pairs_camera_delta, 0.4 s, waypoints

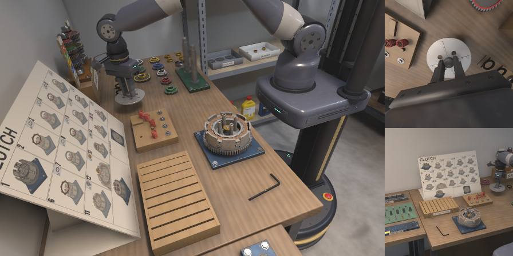R -231 -129 824, 7 78 62, -91 -20 36, 23. Base. Camera 1344, -8 -78 -63

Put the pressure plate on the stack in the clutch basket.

position x=+95 y=-30 z=-117 rotation rx=+0.2 ry=+0.7 rz=+0.6 grip=-23 | base forward=+0 left=+0 turn_left=+0.0
